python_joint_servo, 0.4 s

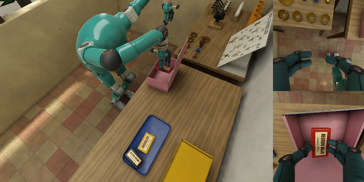R joints 145 51 -90 99 104 -82 -16, 526 -27 130, 21 1 -98, -5 100 0, 40, tips 0 -25 145, 12 33 146, -12 32 148. L joints 151 117 -86 130 -67 102 -43, 367 357 173, 17 0 -99, 1 -100 0, 32, tips 0 25 130, 12 -24 130, -12 -24 130. Torso joints 322. Base. Camera 715 -604 785, -32 43 -84, 85 52 -6
right.servo_j([2.527, 0.893, -1.571, 1.721, 1.822, -1.436, -0.275])
right.gripper.move(0.040)
right.move_thumb(0.000, -0.025, 0.145)
right.move_index(0.012, 0.033, 0.146)
right.move_middle(-0.012, 0.032, 0.148)
left.servo_j([2.627, 2.046, -1.499, 2.268, -1.168, 1.777, -0.756])
left.gripper.move(0.032)
left.move_thumb(0.000, 0.025, 0.130)
left.move_index(0.012, -0.024, 0.130)
left.move_middle(-0.012, -0.024, 0.130)
torso.move(0.322)
base.move(0.000, 0.000, 0.000)

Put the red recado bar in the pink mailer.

right.servo_j([2.532, 0.819, -1.572, 1.664, 1.819, -1.429, -0.265])
right.gripper.move(0.026)
right.move_thumb(0.000, -0.015, 0.141)
right.move_index(0.012, 0.030, 0.146)
right.move_middle(-0.012, 0.015, 0.143)
left.servo_j([2.626, 2.049, -1.500, 2.267, -1.168, 1.774, -0.760])
